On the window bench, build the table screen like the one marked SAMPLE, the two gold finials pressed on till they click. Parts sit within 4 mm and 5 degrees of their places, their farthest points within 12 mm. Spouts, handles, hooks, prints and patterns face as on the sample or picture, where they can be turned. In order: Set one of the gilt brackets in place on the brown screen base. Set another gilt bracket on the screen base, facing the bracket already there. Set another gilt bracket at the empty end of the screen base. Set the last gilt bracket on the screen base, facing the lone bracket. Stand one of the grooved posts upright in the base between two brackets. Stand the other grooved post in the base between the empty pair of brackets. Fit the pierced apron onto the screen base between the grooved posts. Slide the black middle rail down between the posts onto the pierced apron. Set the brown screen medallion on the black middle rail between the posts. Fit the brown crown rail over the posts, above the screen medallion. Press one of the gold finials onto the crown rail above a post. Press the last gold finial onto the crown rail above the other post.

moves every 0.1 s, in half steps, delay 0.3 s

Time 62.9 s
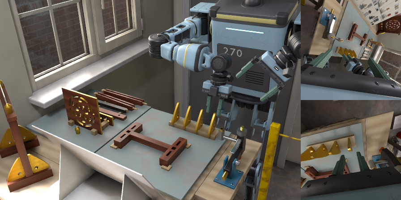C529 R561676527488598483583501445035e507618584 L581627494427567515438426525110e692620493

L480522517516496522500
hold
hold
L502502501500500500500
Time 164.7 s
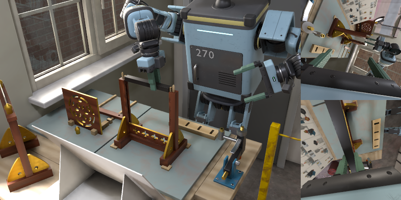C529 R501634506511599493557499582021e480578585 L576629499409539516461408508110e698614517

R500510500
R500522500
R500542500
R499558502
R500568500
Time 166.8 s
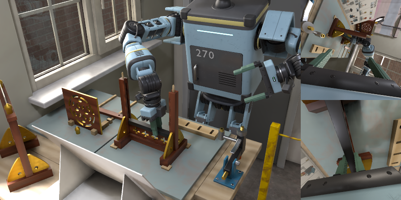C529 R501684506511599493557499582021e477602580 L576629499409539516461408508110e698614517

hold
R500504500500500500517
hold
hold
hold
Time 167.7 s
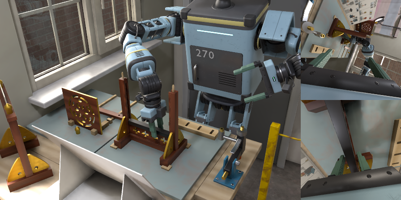C529 R502684506511599493557499582038e477602580 L576629499409539516461408508110e698614517

R500472500
R500444500
R500422500
R500404500
R501396502
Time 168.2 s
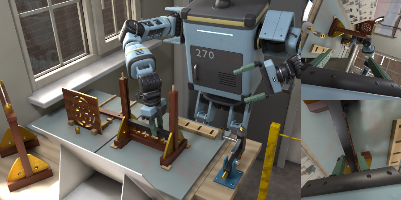C529 R501680506511599493557499582035e477598581 L576629499409539516461408508110e698614517

R500392500
R500392500
R499394502500498500500
R495396503498494501500
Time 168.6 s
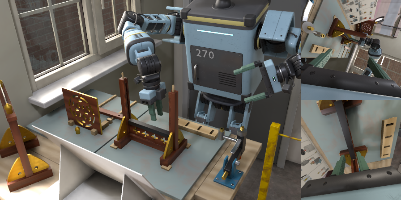C529 R501659506511599493557499582035e477588584 L576629499409539516461408508110e698614517

R484404510491482501500
R471412518485468502500
R457422531477452501500
R448432539468436501500
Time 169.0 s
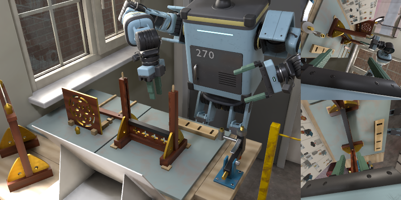C529 R501636506511599492554501584035e478578588 L576629499409539516461408508110e698614517

R441436543464428502500
R440440546463426503500
R439452548465424506500
R437466548468422509500e460526561
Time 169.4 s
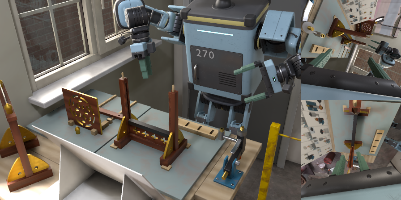C529 R491619513516596477517520597035e466576603 L576629499409539516461408508110e698614517

R435486549473420513500e468530549
R432506550478420518500e475532542
R428528551480420525500
R425544553481418528500
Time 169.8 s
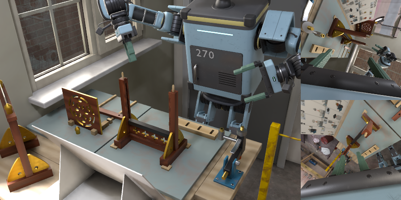C529 R477610524529590467462543582035e457582617 L576630499409539516461408508110e698614517

R424558550482420530500
R422562543482424530500
R422564537482426526500
R421566532481428521500
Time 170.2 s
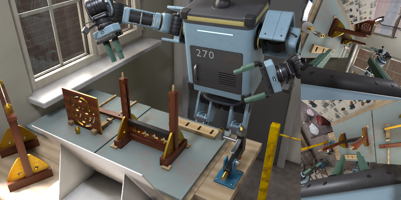C529 R462617535532591472416541537035e452591625 L576629499409539516461408508110e698614517

R422568529480432519500
R422568524480434517500
R420570522481432515500
R423568520479434514500
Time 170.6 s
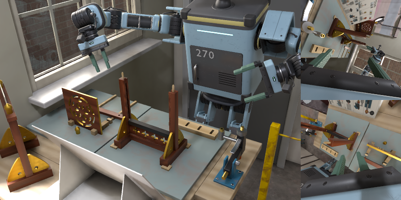C529 R444631543530592475405526482035e450599629 L576629499409539516461408508110e698614517

R428564518481438513500
R437556516484446512500
R455540511487460509500
R472524508492476506500
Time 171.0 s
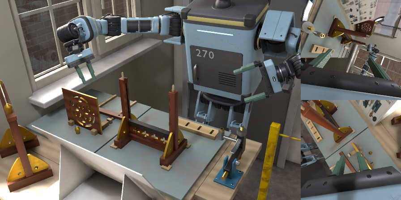C529 R427646548533592477424511436035e450606625 L576629499410539516461408508110e698614517

R489510503496488505500
R496504501
hold
hold
